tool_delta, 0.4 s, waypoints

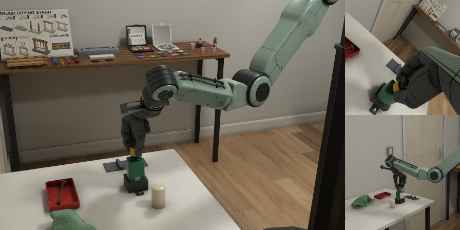R -98 555 1139, 0 100 0, -47 0 88, 21, tips 19 35 149, 31 75 150, 8 75 150, -13 52 67. Camera 685, 1 37 93, 100 -2 0

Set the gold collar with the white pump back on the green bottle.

R500500500500500490501t500500500i500500499m500501500r500500500
